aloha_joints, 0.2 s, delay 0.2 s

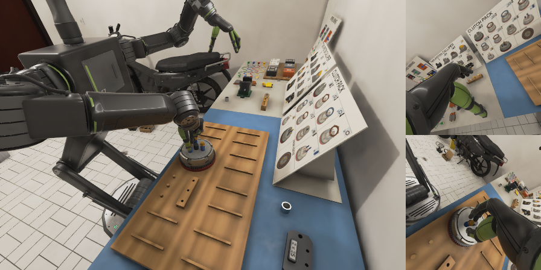R joints 105 41 -117 97 -45 53 110, 436 -111 104, 1 -1 -100, -25 97 -1, 22, tips 15 28 124, 24 65 125, 6 66 125, -10 40 65, -22 39 59. L joints 91 58 -56 105 73 -97 40, 494 292 318, 0 0 -100, -100 0 0, 96, tips 15 12 123, 21 -106 124, 4 -106 125, -13 -107 122, -28 -104 102. Torso joints 375. Base. Camera 624 -566 505, -23 77 -60, 97 24 -7
[1.593, 1.020, -0.975, 1.840, 1.281, -1.694, 0.706, 1.00, 0.015, 0.012, 0.123, 0.021, -0.106, 0.124, 0.004, -0.106, 0.125, -0.013, -0.107, 0.122, -0.028, -0.104, 0.102, 1.831, 0.719, -2.043, 1.698, -0.788, 0.925, 1.925, 0.23, 0.015, 0.028, 0.124, 0.024, 0.065, 0.125, 0.006, 0.066, 0.125, -0.010, 0.040, 0.065, -0.022, 0.039, 0.059, 0.375, 0.000, 0.000, 0.000]

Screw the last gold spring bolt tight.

[1.593, 1.022, -0.975, 1.842, 1.282, -1.695, 0.707, 1.00, 0.015, 0.012, 0.123, 0.021, -0.106, 0.124, 0.004, -0.106, 0.125, -0.013, -0.107, 0.122, -0.028, -0.104, 0.102, 1.722, 0.441, -1.929, 1.354, -0.771, 1.546, 1.159, 0.23, 0.014, 0.028, 0.124, 0.023, 0.066, 0.125, 0.006, 0.067, 0.125, -0.010, 0.041, 0.066, -0.021, 0.039, 0.059, 0.375, 0.000, 0.000, 0.000]
